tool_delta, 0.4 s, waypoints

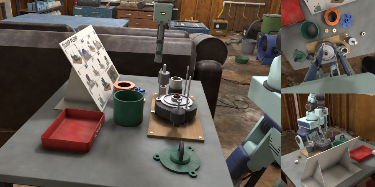R 80 257 949, -2 100 1, 9 -1 100, 42. Base. Camera 481, 2 40 92, 100 -5 0

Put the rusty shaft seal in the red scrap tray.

R427466536500499499498 B500500500
